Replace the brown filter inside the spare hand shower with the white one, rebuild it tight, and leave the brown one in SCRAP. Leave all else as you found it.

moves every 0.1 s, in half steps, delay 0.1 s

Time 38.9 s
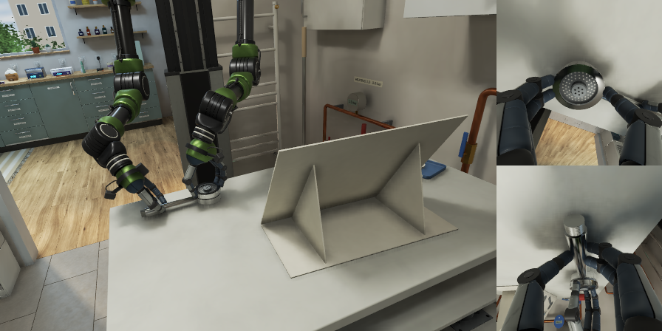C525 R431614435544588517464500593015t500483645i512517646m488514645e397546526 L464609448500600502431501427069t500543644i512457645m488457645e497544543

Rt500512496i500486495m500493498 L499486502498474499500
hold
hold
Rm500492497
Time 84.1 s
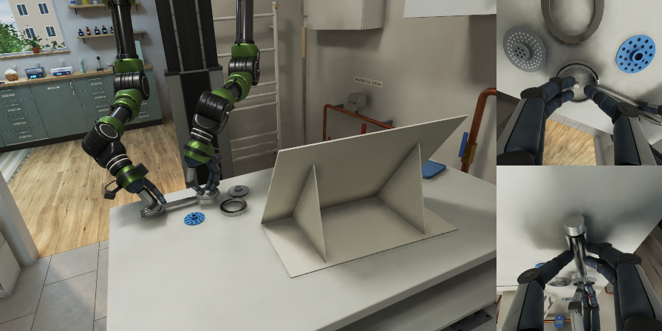C525 R431614435544588517464500593015t500483645i512517646m488514645e397546526 L463609447502600502427503431012t500515645i512486647m488485646e497543542

L499450502
Rt500515494i500484493m500491497 L499466502
Rt500513495i500486494m500493497
hold
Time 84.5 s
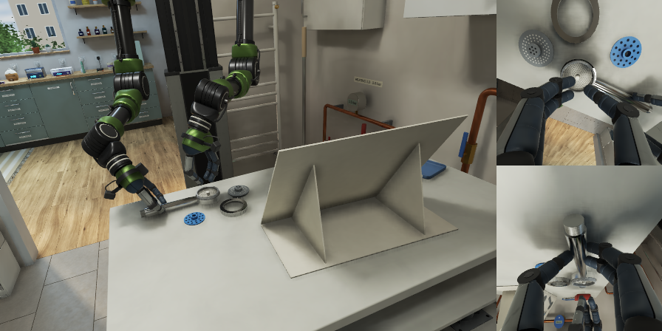C525 R431614435544588517464500593016t500483645i512517646m488514645e397546526 L463601447502600502427503431012t500515645i512486647m488485646e497543542

Rm500493498
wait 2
Rt500514495i500485494m500492497 Lt500503501i500497501m500498501
Lt500517505i500483504m500483505
Lt500535506i500462505m500462506
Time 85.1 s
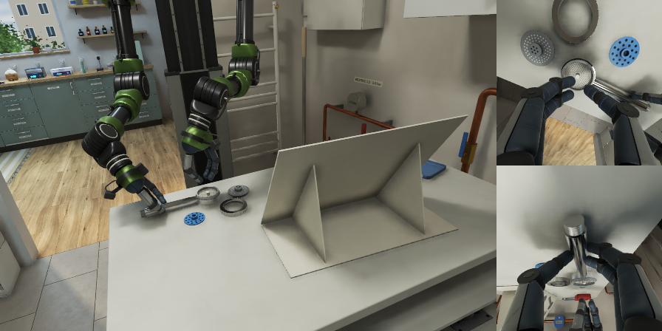C525 R431614435544588517464500593016t500483645i512517646m488514645e397546526 L463600447502600502427503431013t500516645i512485647m488485646e497543542

Lt500547501i500455501m500456502
Lt500542495i500458495m500458495
Lt500527494i500473494
Li500486496m500486496
